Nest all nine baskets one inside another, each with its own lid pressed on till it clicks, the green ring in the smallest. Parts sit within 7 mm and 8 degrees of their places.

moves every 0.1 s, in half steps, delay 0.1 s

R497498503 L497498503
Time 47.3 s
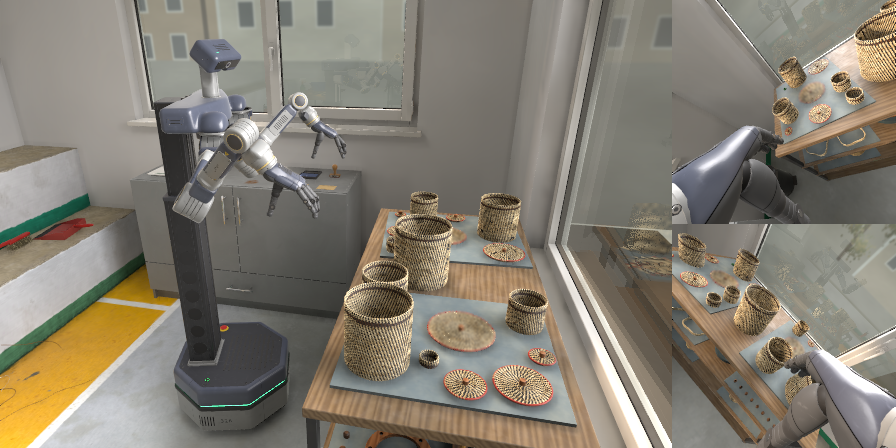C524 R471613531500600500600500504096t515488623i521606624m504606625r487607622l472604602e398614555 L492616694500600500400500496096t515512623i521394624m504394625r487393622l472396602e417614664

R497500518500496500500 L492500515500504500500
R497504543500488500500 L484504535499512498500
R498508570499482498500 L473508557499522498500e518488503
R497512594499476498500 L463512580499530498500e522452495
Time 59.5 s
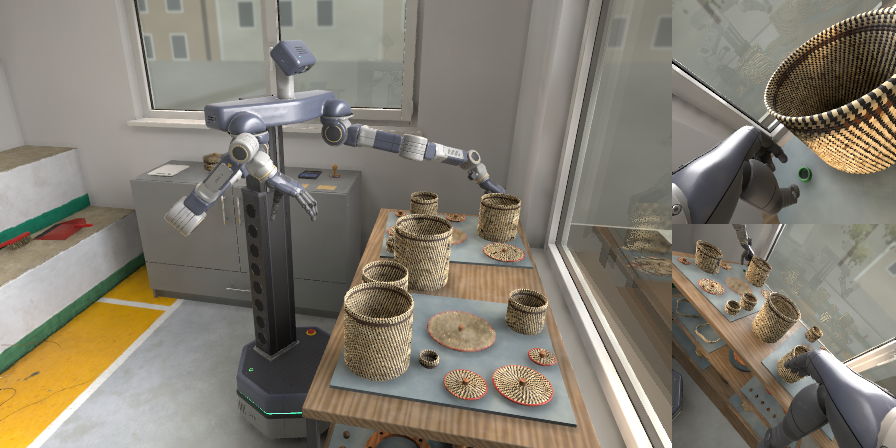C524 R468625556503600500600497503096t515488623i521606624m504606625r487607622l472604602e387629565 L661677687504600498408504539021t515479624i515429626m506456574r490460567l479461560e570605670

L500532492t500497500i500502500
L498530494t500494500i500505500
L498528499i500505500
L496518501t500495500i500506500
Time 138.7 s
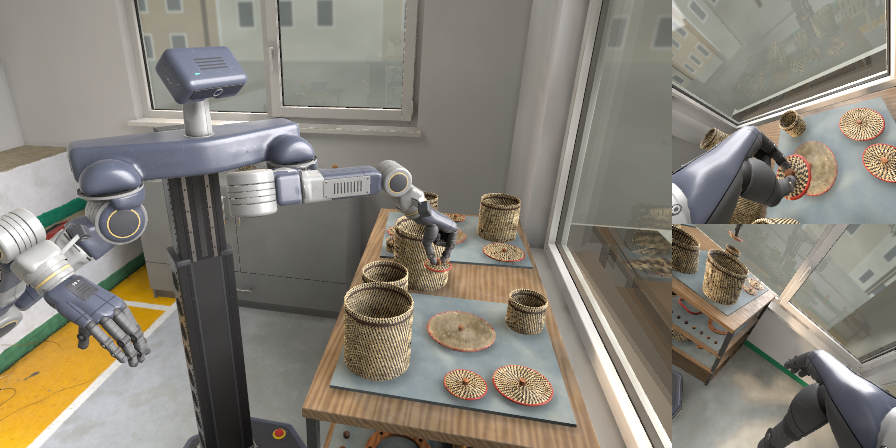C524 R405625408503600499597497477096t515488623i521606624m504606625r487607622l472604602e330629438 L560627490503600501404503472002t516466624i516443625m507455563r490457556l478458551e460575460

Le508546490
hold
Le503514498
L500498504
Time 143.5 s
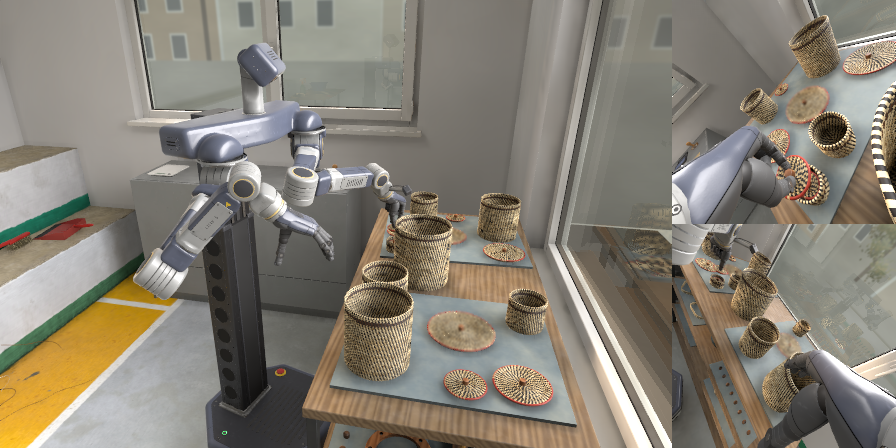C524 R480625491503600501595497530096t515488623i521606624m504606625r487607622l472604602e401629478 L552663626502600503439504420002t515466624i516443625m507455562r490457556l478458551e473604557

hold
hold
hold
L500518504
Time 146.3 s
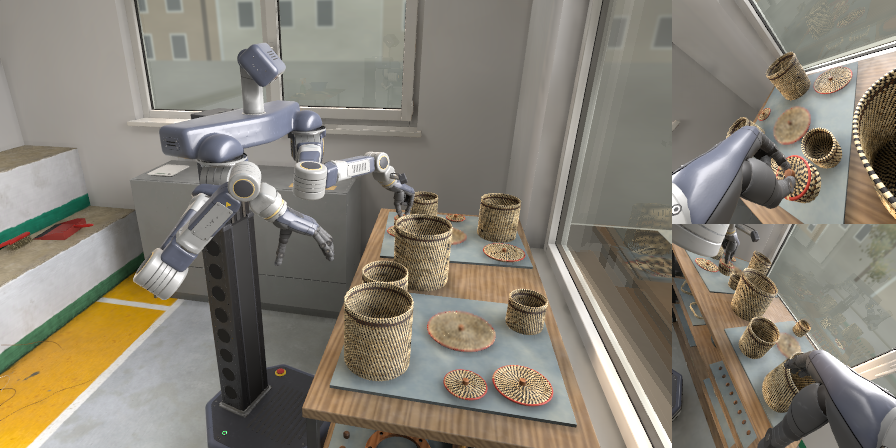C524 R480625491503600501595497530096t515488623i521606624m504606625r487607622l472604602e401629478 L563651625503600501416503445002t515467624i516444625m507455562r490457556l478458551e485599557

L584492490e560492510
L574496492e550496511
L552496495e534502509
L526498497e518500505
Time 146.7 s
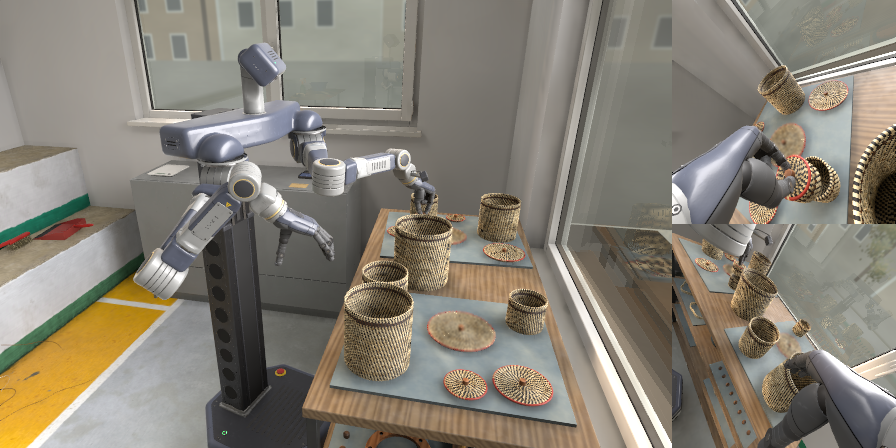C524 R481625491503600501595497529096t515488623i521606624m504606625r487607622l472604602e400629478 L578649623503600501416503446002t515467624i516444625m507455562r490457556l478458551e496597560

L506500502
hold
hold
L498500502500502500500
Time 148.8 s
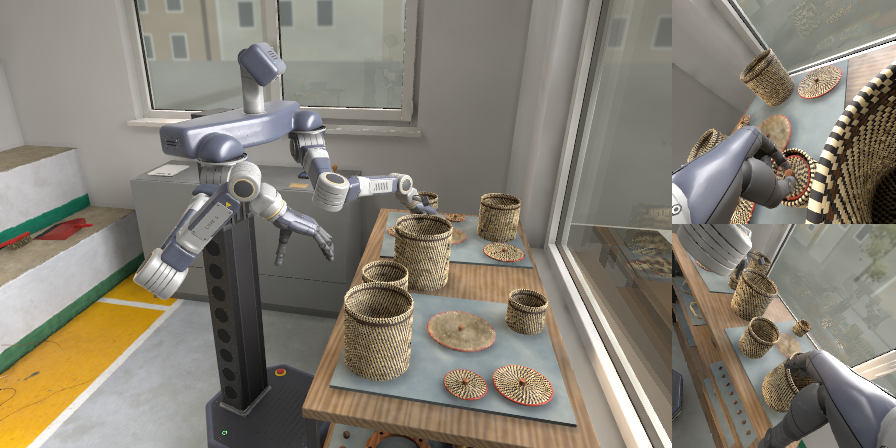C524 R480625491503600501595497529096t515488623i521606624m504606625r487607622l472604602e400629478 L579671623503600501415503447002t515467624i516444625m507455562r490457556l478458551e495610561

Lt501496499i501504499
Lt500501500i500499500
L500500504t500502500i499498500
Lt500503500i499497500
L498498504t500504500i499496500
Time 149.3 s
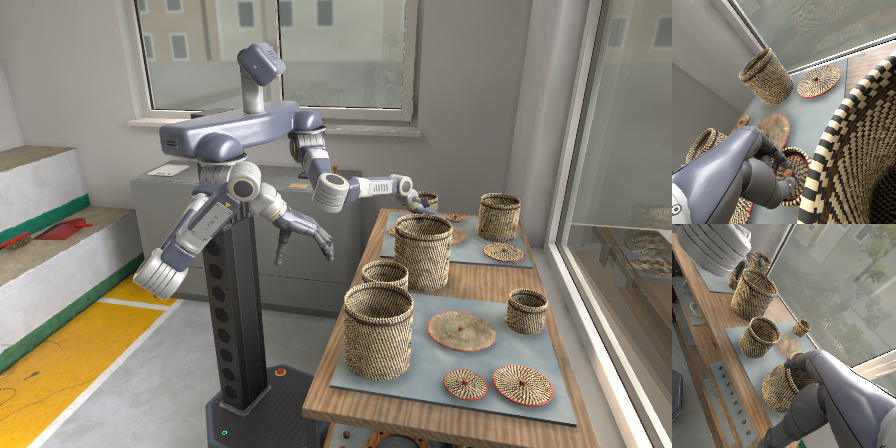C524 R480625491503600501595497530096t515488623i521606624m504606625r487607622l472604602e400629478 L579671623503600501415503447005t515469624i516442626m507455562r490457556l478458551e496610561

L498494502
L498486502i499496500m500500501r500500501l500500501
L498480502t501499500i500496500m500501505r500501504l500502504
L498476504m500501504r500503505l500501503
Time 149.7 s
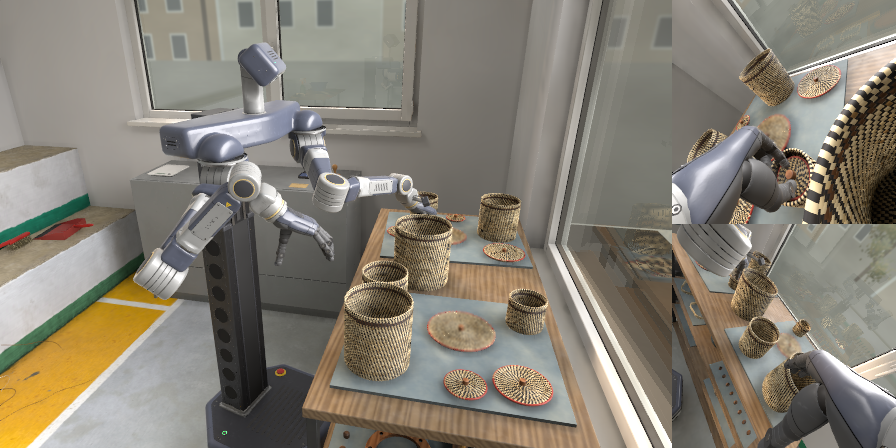C524 R480625491503600501595497530096t515488623i521606624m504606625r487607622l472604602e400629478 L579669623503600501415503447011t514472624i515438626m507455563r490457556l478458551e495609561

L500476502i500498500m500501507r500502506l500501504
L500480502t500500501r500501503
L500488504r500500502l501502504
L500494504m500500502r500500502e502490498
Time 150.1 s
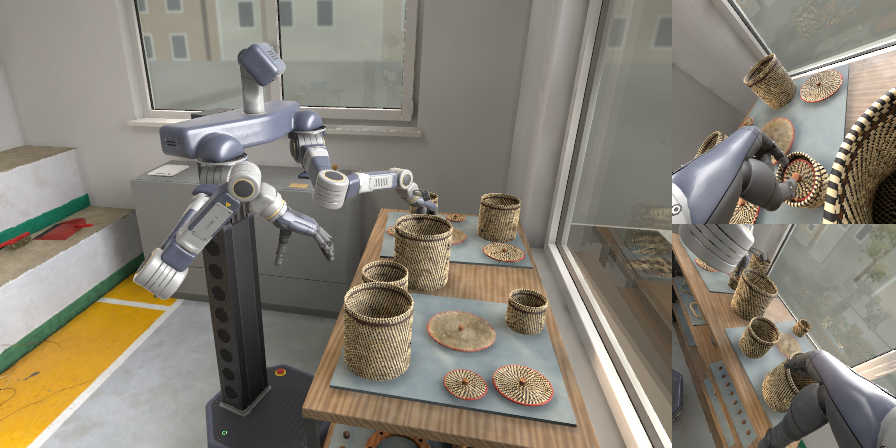C524 R480625491503600501595497529096t515488623i521606624m504606625r487607622l472604602e400629478 L579665623503600501415503447010t515471624i515435626m507457570r490460562l478460556e496607561

Lm499500502l501501503
Lr500500502
Lm500500502r500500502
L500496504t500503500i500497500m500500502r500500502l500500501
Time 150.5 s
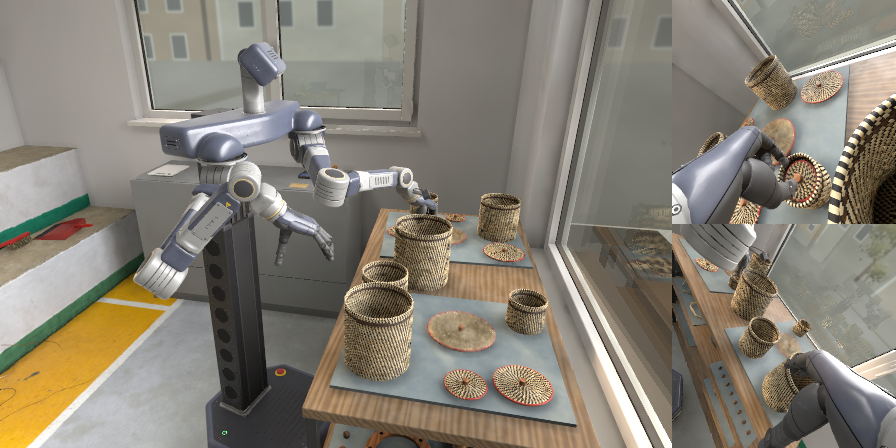C524 R480625491503600501595497529096t515488623i521606624m504606625r487607622l472604602e400629478 L579665623503600501415503447010t515471625i515435626m506457572r490460565l479461559e496606561

L506482516
L517470534
L534476559
L548488581e589494537
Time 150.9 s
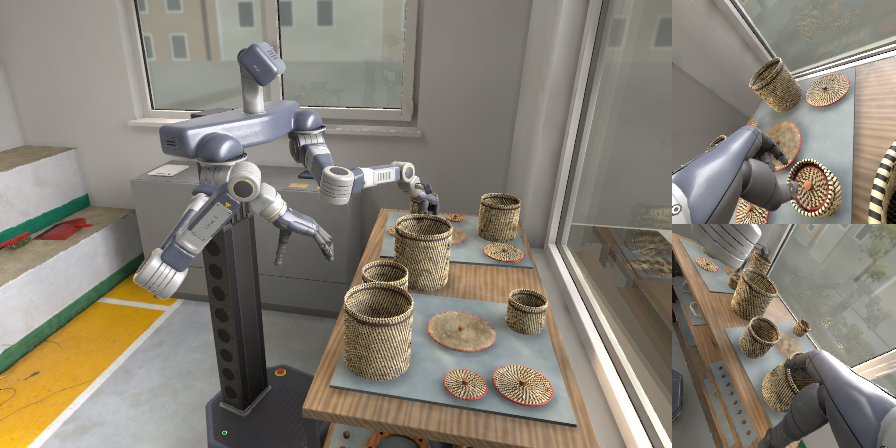C524 R480625491503600501595496529096t515488623i521606624m504606625r487607622l472604602e400629478 L583660630503600501415503447015t515474625i515432626m506457574r490460566l478461560e504604563

L553500593e595498549
L555506594e590506557
L553512593e582514566
L551516591e576514572
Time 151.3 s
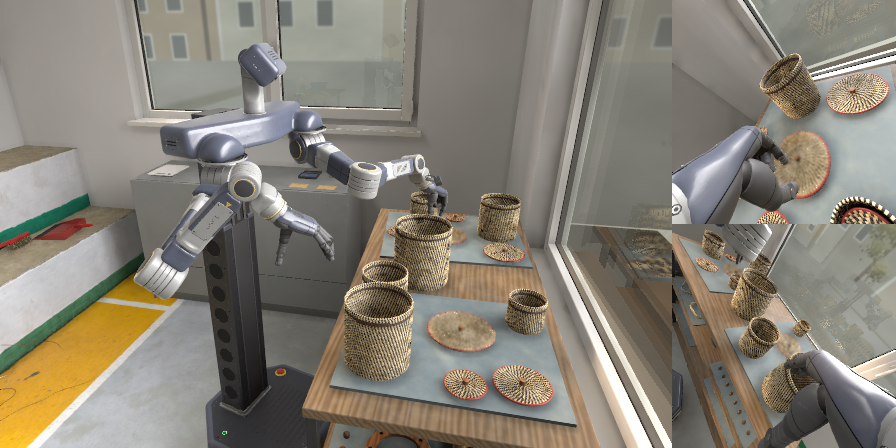C524 R481625491503600501595497529096t515488623i521606624m504606625r487607622l472604602e400629478 L595661650502600501415503447015t515474625i515432626m506457574r490460566l478461560e524605576

L551516591e568512574
L553518593e562512580
L553520591e557512586
L553520591502498498500e549510589
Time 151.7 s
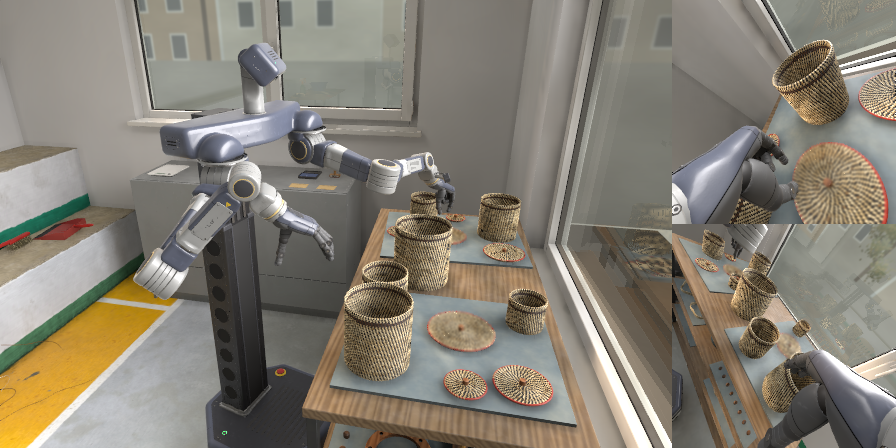C524 R481625491503600501595496529096t515488623i521606624m504606625r487607622l472604602e400629478 L607665669502600501415502447015t515474625i515432626m506457574r490460566l478461560e539607594

L553518591e543508593
L553518589e537508599
L553518589
L550518585
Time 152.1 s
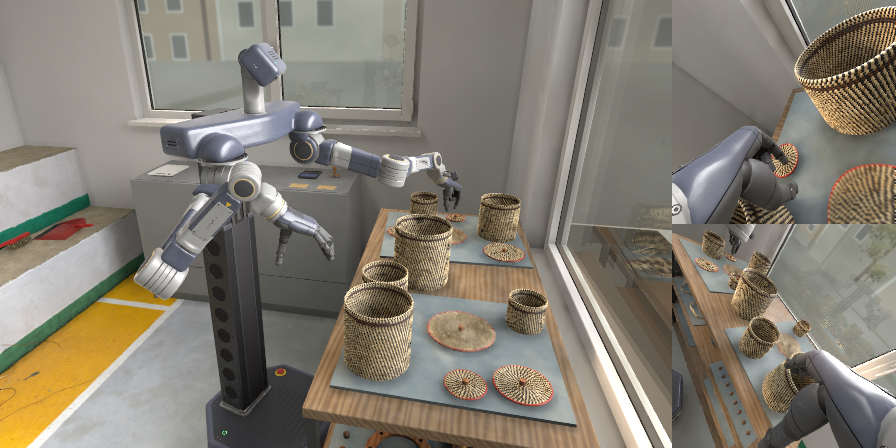C524 R481625491503600501595497530096t515488623i521606624m504606625r487607622l472604602e400629478 L619669689502600502416503446015t515474625i515432626m506457574r490460566l478461560e547609616

L542516569
L531510549
L517504524
L504498506
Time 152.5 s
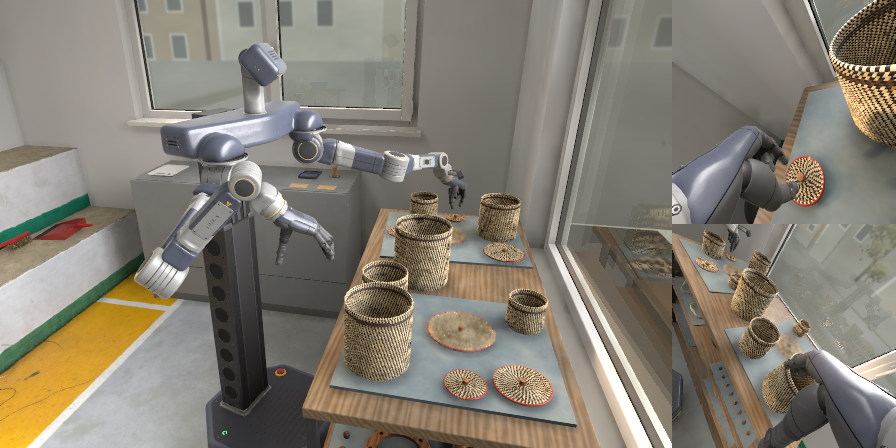C524 R481625491503600501595497530096t515488623i521606624m504606625r487607622l472604602e400629478 L626672701502600502416503446015t515474625i515432626m506457574r490460566l478461560e548610633

hold
hold
hold
L498500500
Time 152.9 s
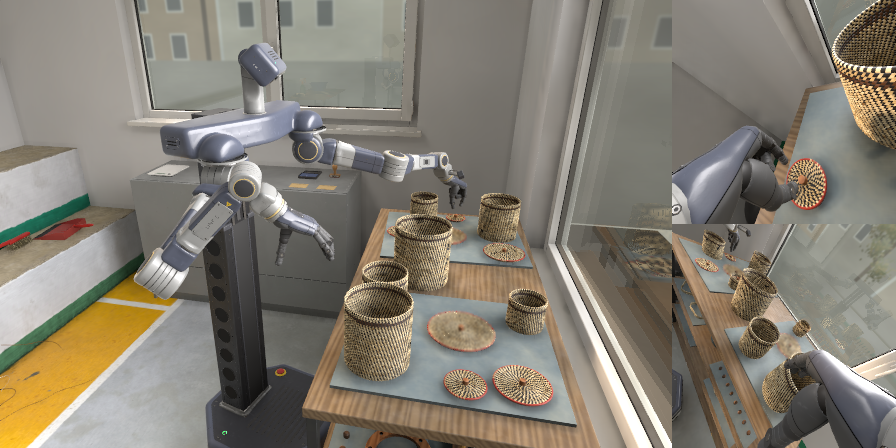C524 R481625491503600501595497530096t515488623i521606624m504606625r487607622l472604602e400629478 L626672701503600502416504446015t515474625i515432626m506457574r490460566l478461560e548610632

hold
hold
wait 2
L496498498
hold
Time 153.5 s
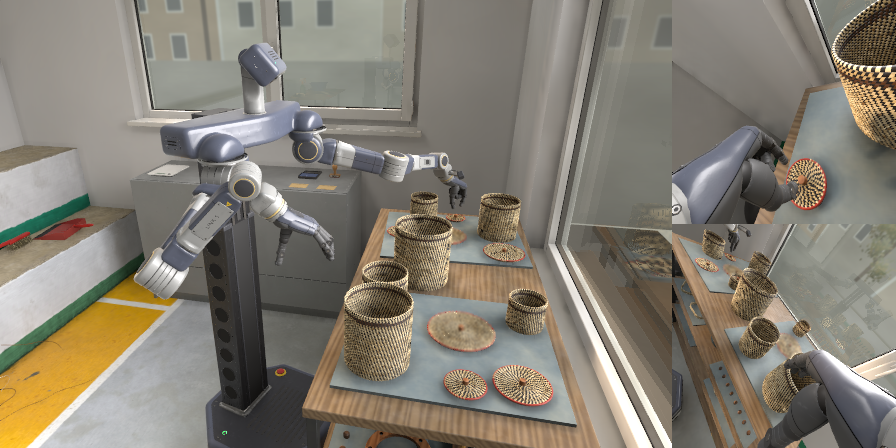C524 R481625491503600501595497530096t515488623i521606624m504606625r487607622l472604602e400629478 L626672701503600502416504446015t515474625i515432626m506457574r490460566l478461560e548611632

hold
hold
L496512500
L496526498t500494500i500505500
L498534498t500493500i500506500e496510506
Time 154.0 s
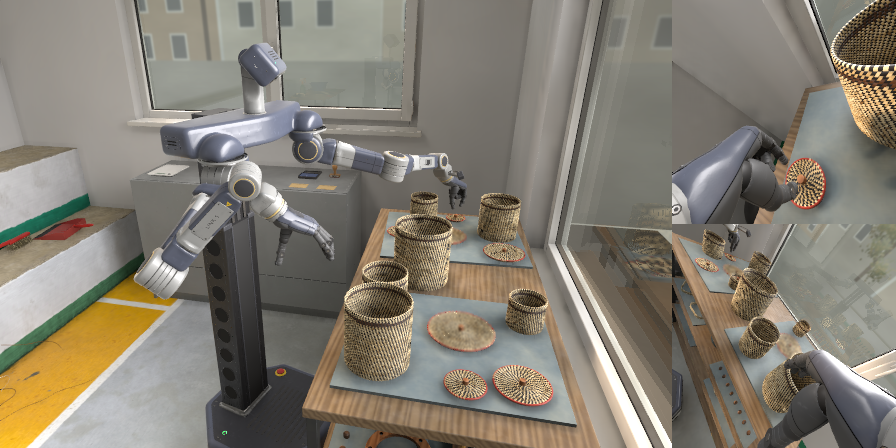C524 R481625491503600501595497530096t515488623i521606624m504606625r487607622l472604602e400629478 L625674700503600502416504446015t515474625i515432626m506457574r490460566l478461560e548612632

L498532500t500493500i500506500
L498528500t500494500i500506500
L496526500t500495500i500506500
L496514500t500494500i501506500
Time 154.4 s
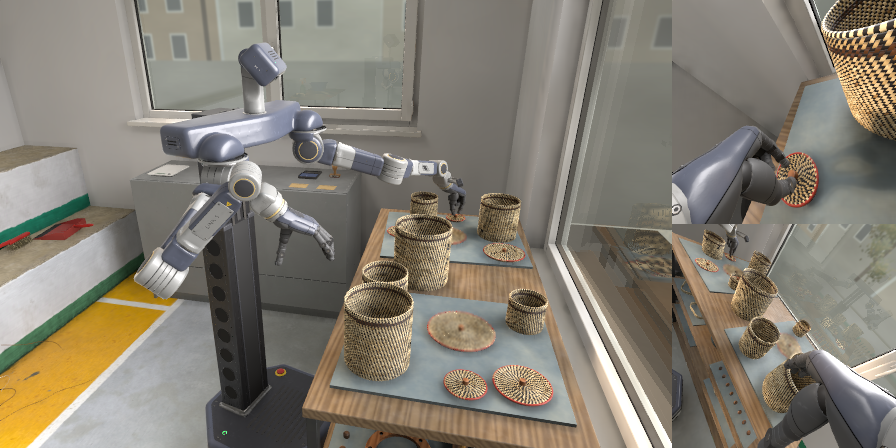C524 R481625491503600501595497530096t515488623i521606624m504606625r487607622l472604602e400629478 L626681700503600502416504446003t515466625i516439626m506457574r490460566l478461560e547615634

Lt500497499i501504499
Lt501492497i502509497m500500499r500500499l500500499
L498502500t501487495i502515494m500500497r500500497l501500497
Lt501485495i502516494
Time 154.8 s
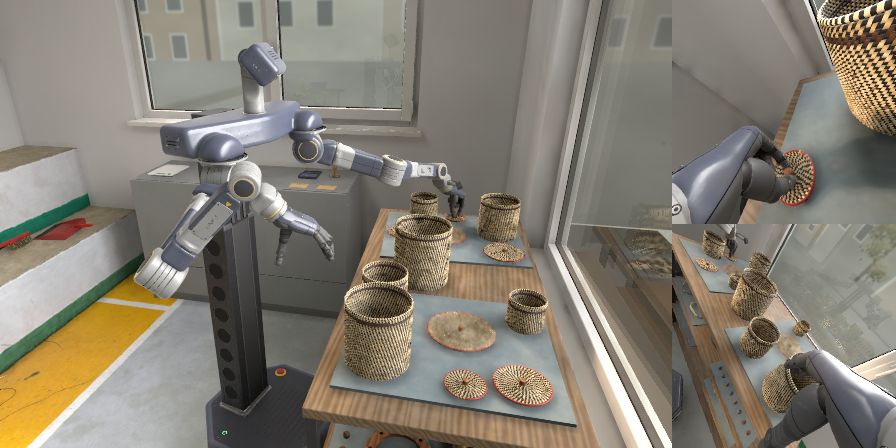C524 R481625491503600501595497530096t515488623i521606624m504606625r487607622l472604602e400629478 L625682700503600502416504446001t515465625i516441626m506457573r490460565l479461559e547615634

Lm500500497r500500497
Lm500500497r500500497l501499497
Lm500500497
L498496500m500500497r500500497
L496478496m500500497r500500497l500500498
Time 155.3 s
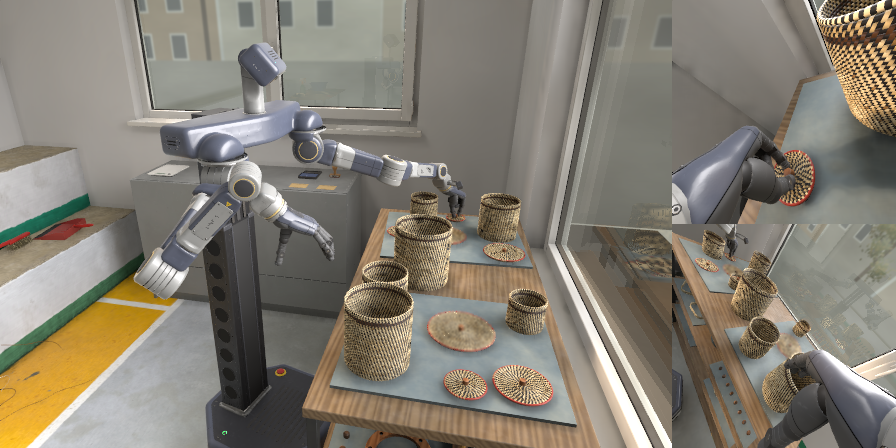C524 R481625491503600501595497530096t515488623i521606624m504606625r487607622l472604602e400629478 L625682700503600502416504446001t515465625i516441626m506456569r490460561l479460555e547615634

L494452492
L490424484t502485495m500500497r500499497l500500498
L481408477e509456450
L477404467m500500497l500499499e506450444
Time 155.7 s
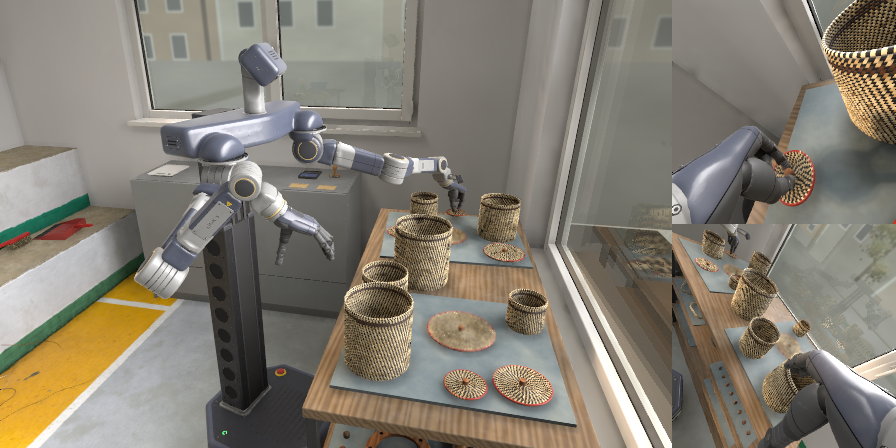C524 R481625491503600501595497530096t515488623i521606624m504606625r487607622l472604602e400629478 L624670698503600502416504446001t515465625i516442626m506456566r491460558l479460553e548608626

L475408461e500454442
L469420451m500499498r499499499l500499499e492464432
L460440437e486472424
L452468423e476488415
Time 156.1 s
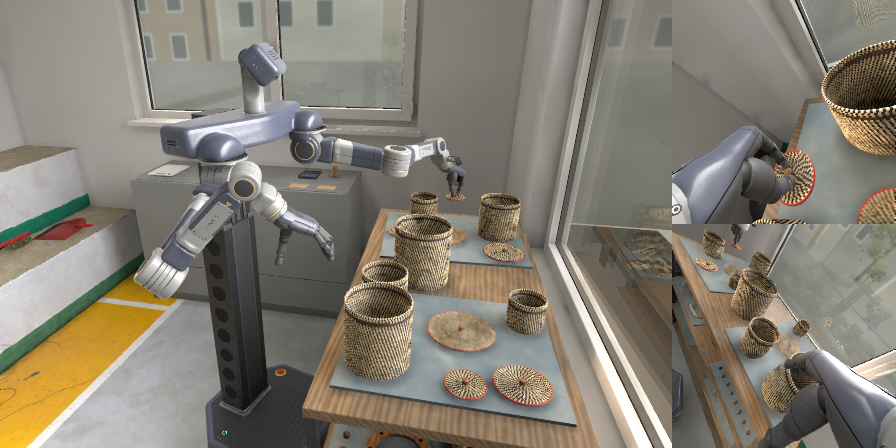C524 R481625491503600501595497530096t515488623i521606624m504606625r487607622l472604602e400629478 L618652688504600502416504446001t515465625i516442626m506456563r490459557l479459552e547600610

L448492417r500498499l500499499e465502411
L445506414e457506411
L445510414e452506415
L445512414e444510418
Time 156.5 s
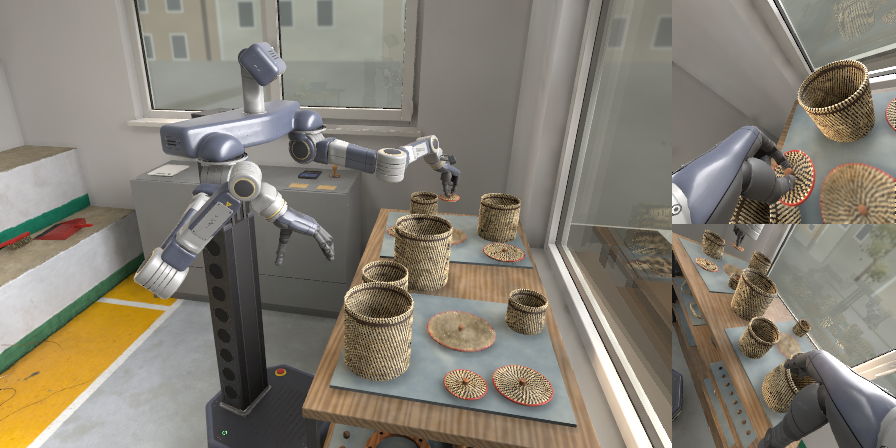C524 R481625491503600501595497529096t515488623i521606624m504606625r487607622l472604602e400629478 L607651669504600502416504446001t515465625i516442626m506455563r490457556l478458551e537600591

L445512414e440510426
L445512414e432510428
L445512414e424510430
L446512416e420510438
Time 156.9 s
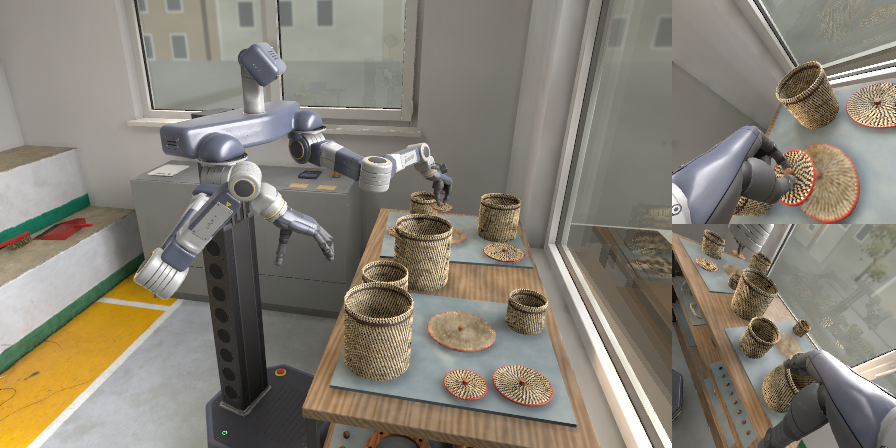C524 R481625491503600501595497530096t515488623i521606624m504606625r487607622l472604602e400629478 L596653650504600502416504446001t515465625i516442626m506455563r490457555l478458550e522603574

L448512415e416506444
L448512415498500502500
L450512419
L458508437
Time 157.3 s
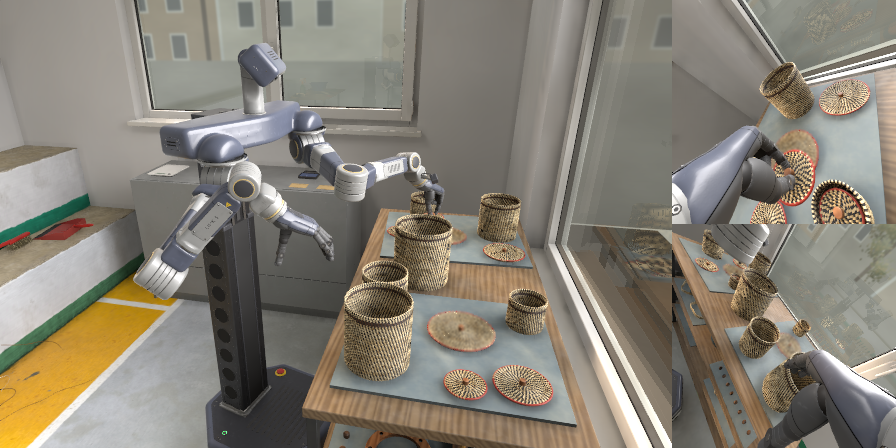C524 R480625491503600501595497530096t515488623i521606624m504606625r487607622l472604602e400629478 L584656631503600502416504446001t515465625i516442626m506455563r490457555l478458550e502604563

L471506457e447500482
L485504478e474494491
L496502494
hold
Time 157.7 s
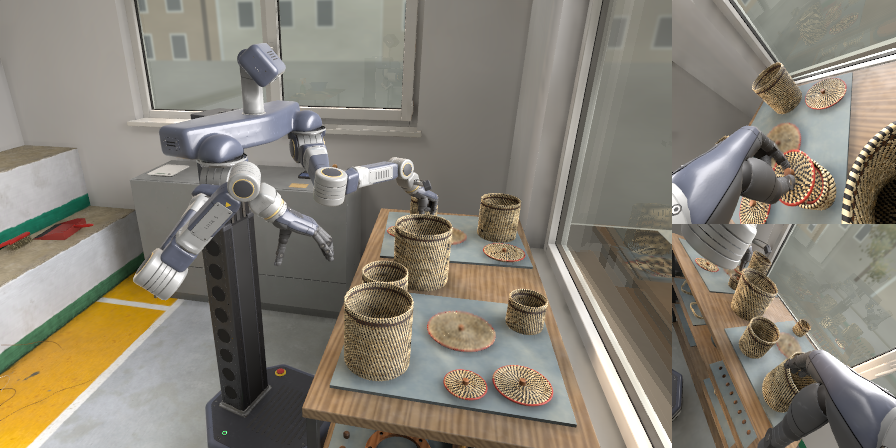C524 R480625491503600501595497530096t515488623i521606624m504606625r487607622l472604602e400629478 L579657622503600502416504446001t515465625i516442626m506455563r490457555l478458550e495604560

hold
hold
hold
hold
L500500504
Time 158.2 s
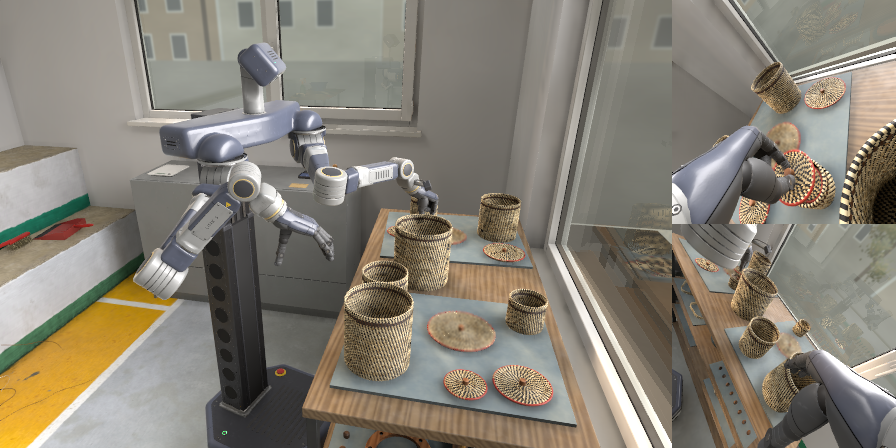C524 R480625491503600501595497529096t515488623i521606624m504606625r487607622l472604602e400629478 L579657622503600502416503446001t515465625i516442626m506455563r490457555l478458550e495604560

hold
L500500504
L500500504
Lt503485495i502514495
hold
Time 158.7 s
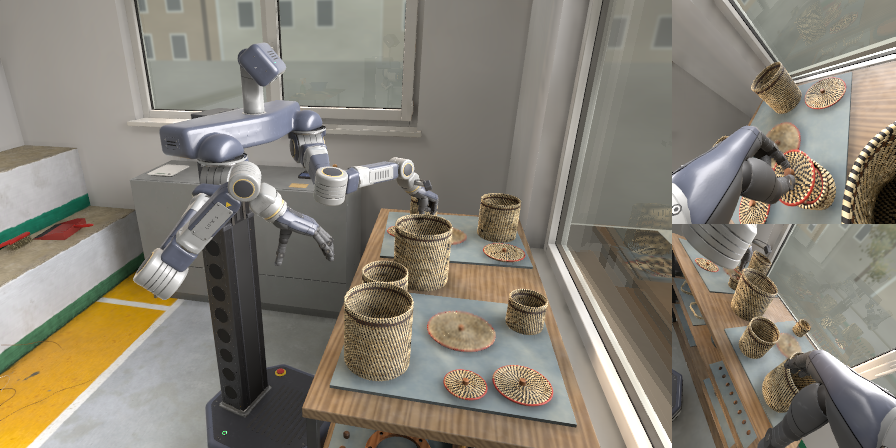C524 R480625491503600501595497530096t515488623i521606624m504606625r487607622l472604602e400629478 L579657623503600502416503446001t515465625i516442626m506455563r490457555l478458550e495604560

L498510504
L498528504
L498536504
L498530502
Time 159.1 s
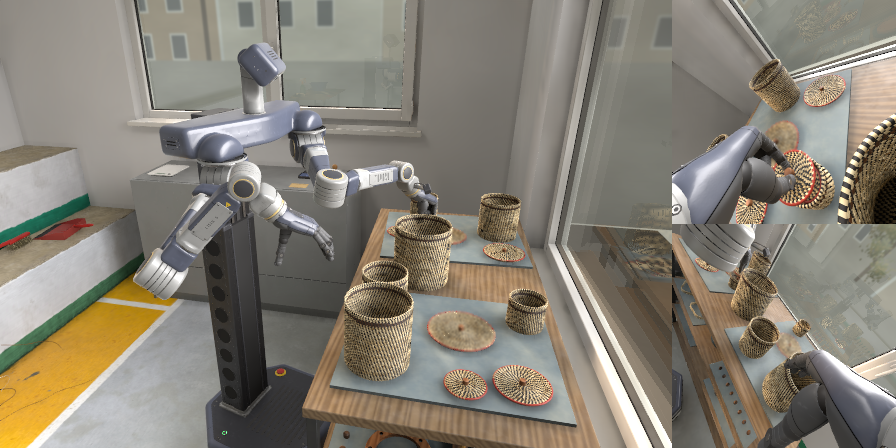C524 R480625491503600501595497529096t515488623i521606624m504606625r487607622l472604602e400629478 L579662623503600502416503446001t515464625i516442626m506455563r490457555l478458550e495607561

L498522502
L498520504
L500518504
L500518502
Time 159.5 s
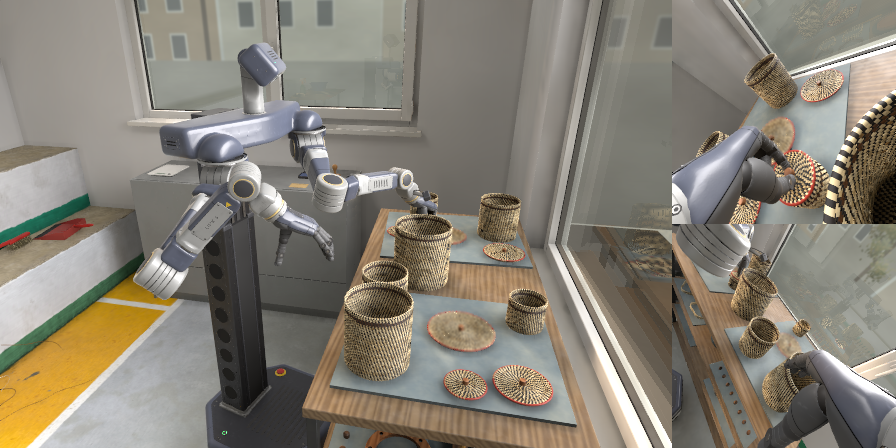C524 R480625491503600501595497530096t515488623i521606624m504606625r487607622l472604602e400629478 L579666623503600502416503446001t515464625i516442626m506455563r490457555l478458550e495610561

L498518502
L498522502e502506502
L500526502e502506502
Lt501486495
